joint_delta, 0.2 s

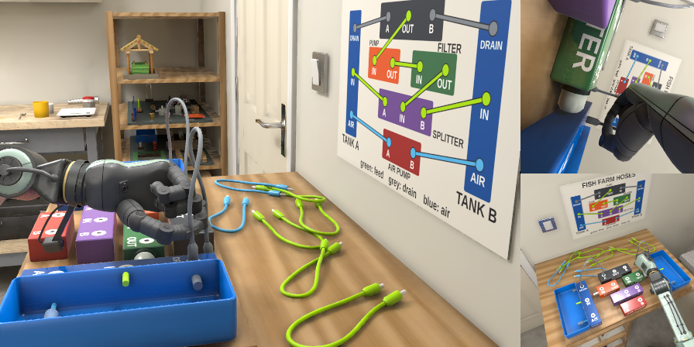R joints 4 -10 121 -22 -32 -52, 608 -121 104, 58 -76 -30, 81 56 14, 0, tips 23 46 130, 25 64 132, 8 54 76, -13 52 67. Torso joints 699. Base. Camera 532 -835 371, 22 94 -25, 97 -23 0

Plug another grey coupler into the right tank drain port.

R502499500502501497500t501504495i501498495m500499505r500497507 B500500500
